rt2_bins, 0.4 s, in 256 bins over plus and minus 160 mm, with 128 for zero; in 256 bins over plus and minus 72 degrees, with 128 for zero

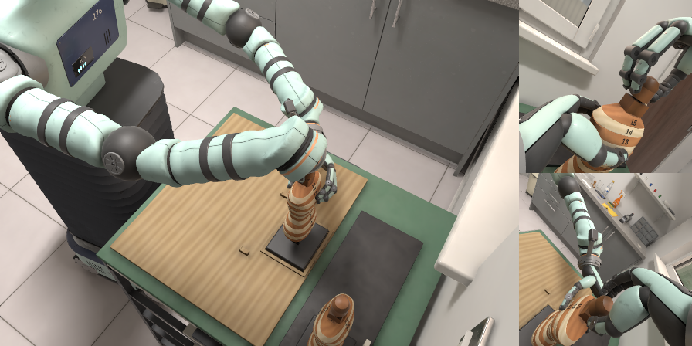R 647 -111 302, 0 1 -100, 13 99 1, 32, tips 13 17 104, 20 61 105, 5 62 105. L 648 -106 223, -10 -97 -21, -99 10 0, 47, tips 14 -9 105, 21 -68 105, 6 -70 105. Base. Camera 765 -590 983, -23 52 -82, 92 40 -1

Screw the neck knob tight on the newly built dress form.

0 129 128 128 128 128 128 157 128 129 128 128 128 128 128 127 128 128 128 128 128 128 128 154 128 128 128 128 128 128 128 128 128 128 128 128
